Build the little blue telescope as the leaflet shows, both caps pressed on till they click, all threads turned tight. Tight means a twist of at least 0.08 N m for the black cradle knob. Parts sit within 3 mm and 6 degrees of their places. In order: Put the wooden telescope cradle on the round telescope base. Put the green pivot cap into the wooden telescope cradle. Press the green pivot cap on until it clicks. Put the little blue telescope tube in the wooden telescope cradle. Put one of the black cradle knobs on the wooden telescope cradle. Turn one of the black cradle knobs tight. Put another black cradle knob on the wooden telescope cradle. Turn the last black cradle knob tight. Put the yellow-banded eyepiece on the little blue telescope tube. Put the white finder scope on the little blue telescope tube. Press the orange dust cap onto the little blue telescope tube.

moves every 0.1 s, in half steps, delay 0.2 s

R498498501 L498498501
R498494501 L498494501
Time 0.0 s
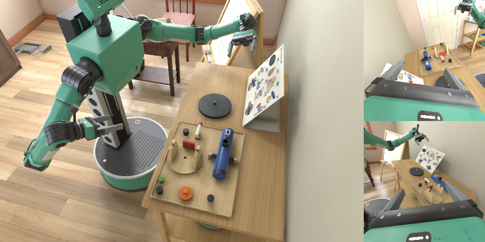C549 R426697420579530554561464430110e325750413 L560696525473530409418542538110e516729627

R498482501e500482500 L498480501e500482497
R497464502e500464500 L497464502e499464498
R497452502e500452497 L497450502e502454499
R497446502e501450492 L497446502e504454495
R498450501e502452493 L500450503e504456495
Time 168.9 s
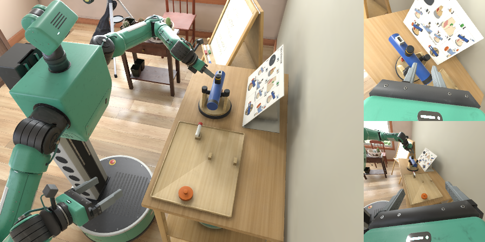C549 R439677340561530573578464449110e344730306 L524715508567573511545471415038e453691587

L450532404468482501500
L450532406468482503500
L450534406468484503500
L453540407470482502500
L457548409470482504500
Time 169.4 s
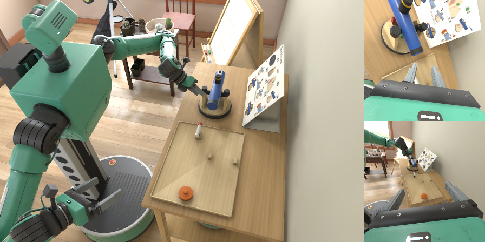C549 R439677340561530573578464449110e344730306 L511723481566575500558449436038e466706571

L466564422468482504500
L480582443468482504500
L491586465472484506500
L499576484476488506500
L504558496482492503500
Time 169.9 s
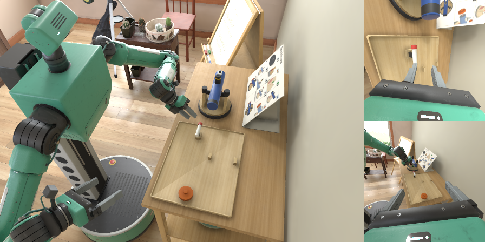C549 R439677340561530573578464449110e344730306 L501739459565576489568436464038e468725554

L502538500488494501500
L500520500494496500500
L500508502
L500502502
hold
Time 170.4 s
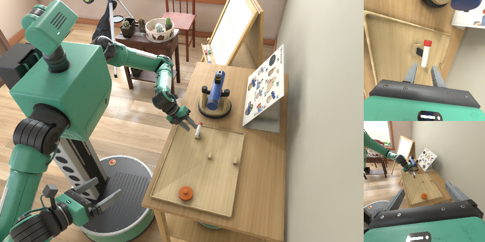C549 R439677340561530573578464449110e344730306 L502754456563576483573434480038e460733556

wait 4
L500500504
hold
hold
hold
L514516497498498500500
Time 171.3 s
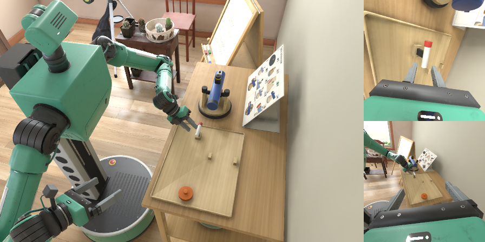C549 R439677340561530573578464449110e344730306 L502754456563576483573434480038e460733556

L531534492
L532536494500498500500
L524528496
L514516499
L506508500
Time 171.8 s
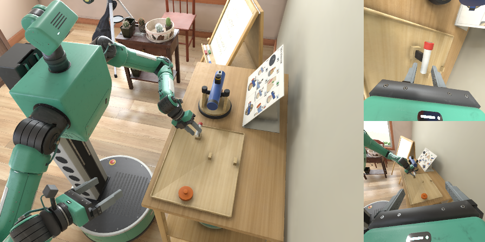C549 R439677340561530573578464449110e344730306 L508761455563576484573435481038e460734555

hold
hold
L500498502500500500462
hold
hold
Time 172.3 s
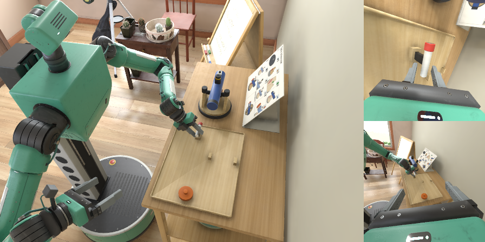C549 R439677340561530573578464449110e344730306 L509763454563576484573435481038e459735554

hold
L498496502
L498488502
L498480502
L498468500
L498458500
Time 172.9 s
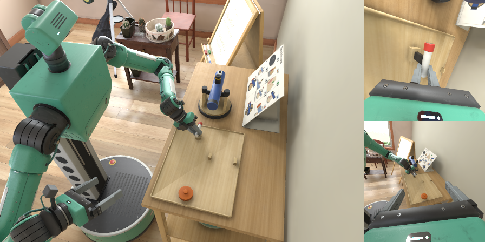C549 R439677340561530573578464449110e344730306 L510762454563576484573435481017e460734554

L498458502
L498466502
L498482502
hold
L500498502
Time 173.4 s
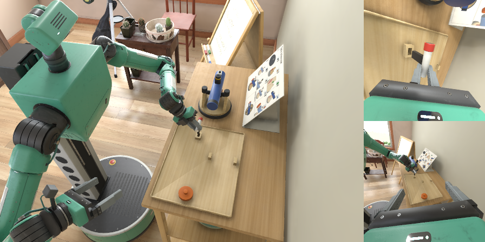C549 R439677340561530573578464449110e344730306 L509753454563576484573435481017e463732553

hold
L498494502
L498472502
L500444502
L503420508e530468498
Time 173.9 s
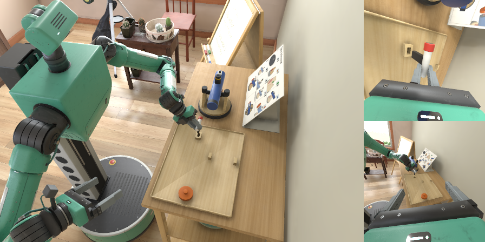C549 R439677340561530573578464449110e344730306 L509751455563576484573435481017e463732553

L505404518e532458503
L511404537
L518412553
L523422568
L526430576498498500500
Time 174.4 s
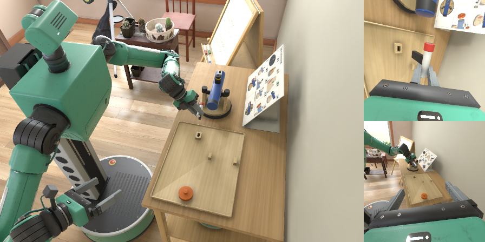C549 R439677340561530573578464449110e344730306 L511729460563576484573435481017e470723554

L530440582
L531446586
L531448588
L533454588
L535460592
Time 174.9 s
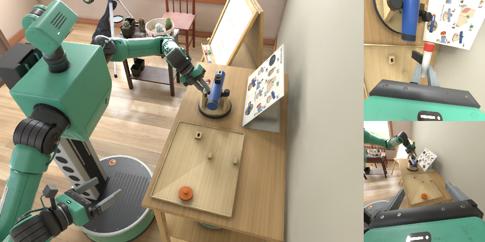C549 R439677340561530573578464449110e344730306 L519711481563576484574435482017e465709571

L533466594
L534470598500498498500
L534476598
L536484598
L536492596
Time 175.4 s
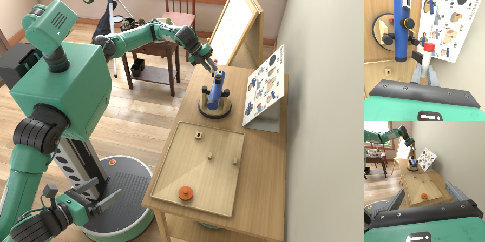C549 R439677341561530573578464449110e344730306 L529702507563576484574435482017e450696587

L534502598
L531516594
L526544578
L521568559
L511570533
